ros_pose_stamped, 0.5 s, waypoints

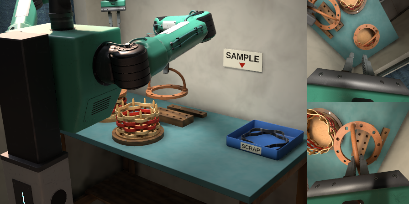R 688 35 250, 0 -1 -100, 95 30 0, 11. L 653 289 442, 0 -1 -100, -55 83 -1, 24. Base. Camera -890 -1016 746, 77 55 -32, 57 -82 -4
right_pose: {position: {x: 0.6882, y: 0.0354, z: 0.2504}, orientation: {x: 0.591, y: 0.807, z: -0.004, w: 0.005}}
right_gripper: {position: 0.0108}
left_pose: {position: {x: 0.6528, y: 0.2893, z: 0.4416}, orientation: {x: 0.289, y: -0.957, z: 0.005, w: 0.001}}
left_gripper: {position: 0.0237}
base: {forward: 0.0000, left: 0.0000, turn_left: 0.000}

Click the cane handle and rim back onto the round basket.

right_pose: {position: {x: 0.5772, y: 0.0484, z: 0.2854}, orientation: {x: 0.620, y: 0.785, z: -0.005, w: 0.002}}
right_gripper: {position: 0.0002}
left_pose: {position: {x: 0.6532, y: 0.2888, z: 0.4415}, orientation: {x: 0.289, y: -0.957, z: 0.005, w: 0.001}}
base: {forward: 0.0000, left: 0.0001, turn_left: 0.000}
